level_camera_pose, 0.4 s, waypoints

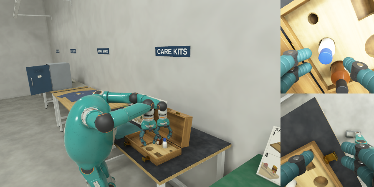R 30 573 1065, 0 100 0, -99 0 -14, 39, tips 0 -29 145, 12 28 147, -12 28 147. L 146 658 1294, 5 100 -1, -100 5 -6, 45, tips 0 31 145, 12 -30 146, -12 -30 147. Base. Camera 775, -1 24 97, 100 4 0
R508643516500600500401500486039t500500500i500500500m500500500 L537664573505600499400505494045t500500500i500500500m500500500 B500500500

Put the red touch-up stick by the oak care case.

R507643516500600500401500486040 L527650580502600503402502480045
